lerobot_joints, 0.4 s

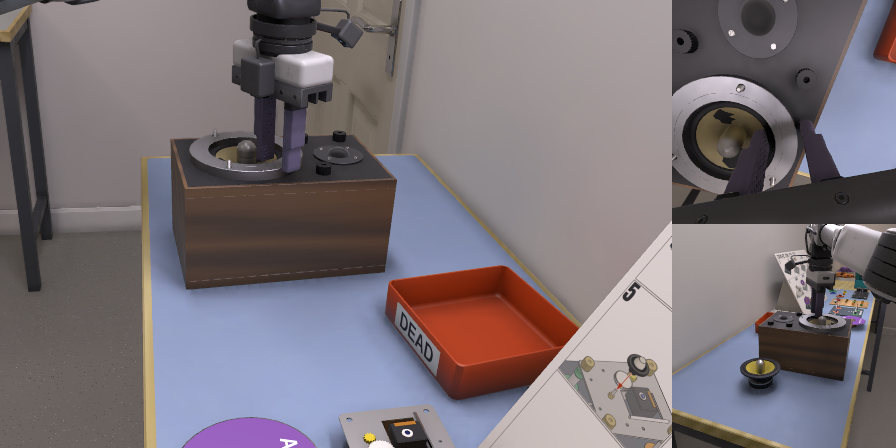R joints -28 102 79 105 76 97 84, 665 -213 151, 1 0 -100, 28 -96 0, 32. Torso joints 596. Base. Camera 323 -873 433, 49 75 -44, 86 -51 8
{"j1.pos": -27.6, "j2.pos": 102.5, "j3.pos": 79.1, "j4.pos": 105.2, "j5.pos": 75.5, "j6.pos": 96.9, "j7.pos": 83.9, "grip.pos": 29, "t1.pos": 596.1, "forward.pos": 0.0, "left.pos": 0.0, "turn_left.pos": 0.0}

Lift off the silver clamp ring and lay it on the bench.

{"j1.pos": -27.7, "j2.pos": 102.0, "j3.pos": 79.6, "j4.pos": 105.6, "j5.pos": 76.1, "j6.pos": 96.4, "j7.pos": 83.8, "grip.pos": 29, "t1.pos": 596.2, "forward.pos": 0.0, "left.pos": 0.0, "turn_left.pos": 0.0}
